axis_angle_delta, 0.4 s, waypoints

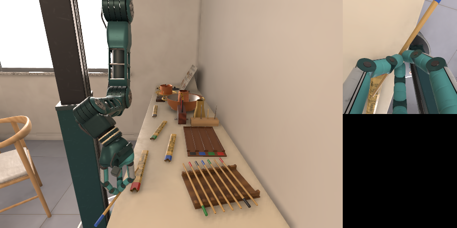R 20 -373 62, -2 -3 -100, -83 55 0, 2, tips 0 -3 150, 11 6 154, -11 6 154. Base. Camera 29 -830 460, 30 89 -35, 95 -31 1

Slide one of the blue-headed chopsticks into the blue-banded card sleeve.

position: -0.1 0.0 0.1; rotation: -0.98 -0.13 -0.17 0.1; gripper: 0.0; thumb: 0.0 1.2 -0.7; index: -1.0 -0.6 -0.6; middle: 1.0 -0.6 -0.6
base: 8.3 0.5 6.7
